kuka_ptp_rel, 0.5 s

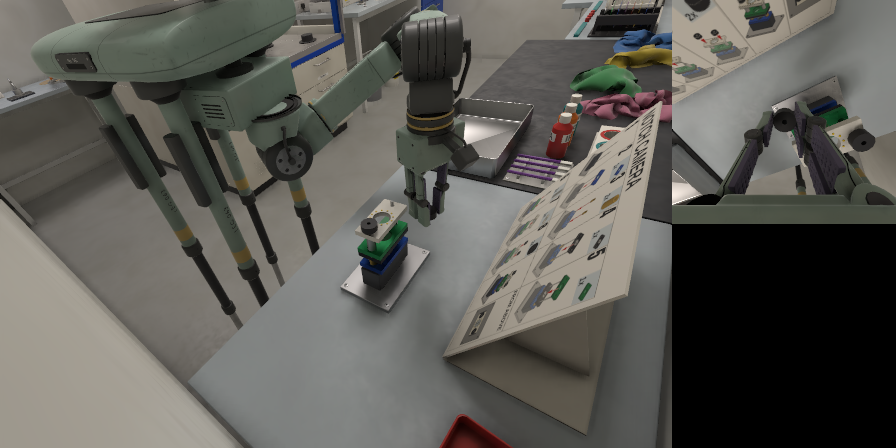R joints -54 114 67 117 58 98 -36, 590 -84 163, 1 0 -100, -57 -82 0, 26. Torso joints 611. Base. Camera 722 -529 532, -46 62 -64, 86 48 -16

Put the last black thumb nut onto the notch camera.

PTP_REL {A1 -3.76, A2 1.43, A3 -7.26, A4 3.12, A5 -5.56, A6 2.32, A7 -62.18}
GRIP(21.9)
